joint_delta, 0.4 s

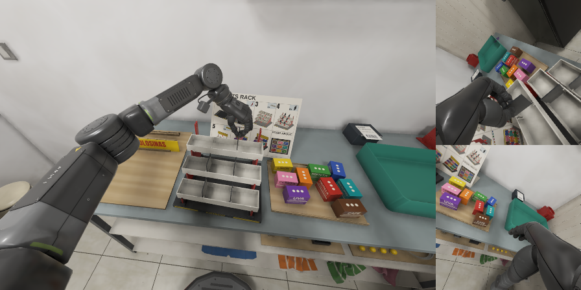R joints 104 138 -70 139 94 -80 19, 167 -479 291, 0 0 -100, 95 -30 0, 96, tips 15 -12 123, 21 106 124, 4 106 125, -13 107 122, -28 104 102. L joints 86 13 -70 63 102 -76 -58, 549 -28 243, 14 -4 -99, 20 98 -1, 0, tips 17 -43 123, 22 -56 123, 5 -55 122, -10 -40 66, -21 -39 60. Torso joints 314. Base. Camera 86 5 611, 73 7 -68, 9 -100 0

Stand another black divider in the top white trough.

Rt500500500i500500500m500500500r500500500l500500500 L492502498507495507502500t501487494i499507497m500505497r499500500l500500500 B500500500
